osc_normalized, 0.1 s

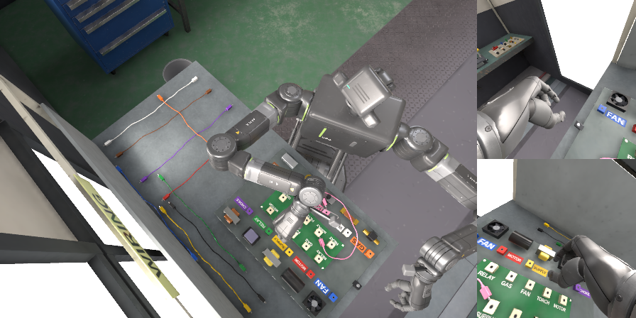R 493 -57 168, 7 15 -99, 92 -40 1, 11, tips 15 28 124, 16 65 125, 6 44 74, -10 40 66, -21 39 60. L 547 298 182, 21 -30 -93, -82 -57 0, 11, tips 15 -28 124, 15 -65 125, 6 -44 74, -10 -40 66, -22 -39 60. Base. Camera 632 -176 1169, -30 -14 -94, -39 92 -1

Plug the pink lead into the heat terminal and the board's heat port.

[-0.001, 0.005, 0.001, 0.000, 0.000, 0.000, 0.78, 0.000, 0.000, 0.000, 0.000, 0.000, 0.000, 0.000, 0.000, 0.000, 0.000, 0.000, 0.000, 0.000, 0.000, 0.000, 0.000, 0.005, -0.001, 0.000, 0.000, 0.000, 0.76, 0.000, 0.000, 0.000, 0.000, 0.000, 0.000, 0.000, 0.000, 0.000, 0.000, 0.000, 0.000, 0.000, 0.000, 0.000, -0.023, 0.074, -0.051]
